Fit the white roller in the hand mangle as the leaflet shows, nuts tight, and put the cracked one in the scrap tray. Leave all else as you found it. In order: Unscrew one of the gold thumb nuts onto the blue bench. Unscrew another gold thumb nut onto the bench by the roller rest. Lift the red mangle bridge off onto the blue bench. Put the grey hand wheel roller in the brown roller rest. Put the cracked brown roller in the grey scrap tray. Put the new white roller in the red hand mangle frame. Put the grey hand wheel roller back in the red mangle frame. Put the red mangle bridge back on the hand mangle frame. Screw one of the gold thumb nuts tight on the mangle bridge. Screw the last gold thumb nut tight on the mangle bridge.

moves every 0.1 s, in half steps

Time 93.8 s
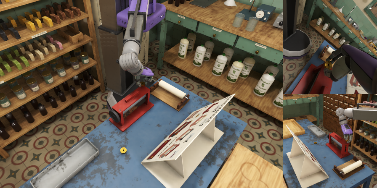C546 R503674444498600497570503572022t515528621i524565623m506565623r492529564l483531556e490621448

Rt500511497i499495499m500492497
R499496503
R499484503500506500500
R501466502500512500500
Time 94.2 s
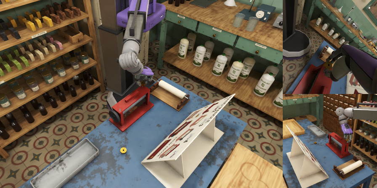C546 R503672444498600498572503570022t515528622i524565623m506565623r492529564l483531556e489620448

R504442498500526500500
R511428495500542500500t501512497
R539460480500564500500t501513496i499494499m500491496
R571512463500582500500t502515495i499493498m500490496
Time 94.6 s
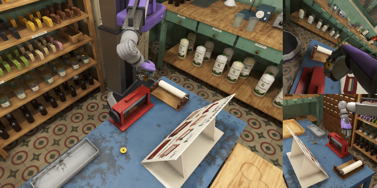C546 R508662441497600499592503539022t515527622i524565623m506564623r492529564l483531556e488610451

R593550452500592500500t502517494i499492498m500489495l501500501
R600562449498594501500t502519494
R600566449497594499500
R598566450497594499500
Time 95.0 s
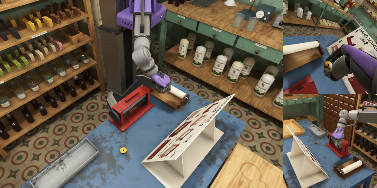C546 R529676430496600503596505471022t515528622i524565623m506564623r492529564l483531556e501620457

R594570452497594499500
R585574456496588500500
R559584470496574500500
R529590486496556500500
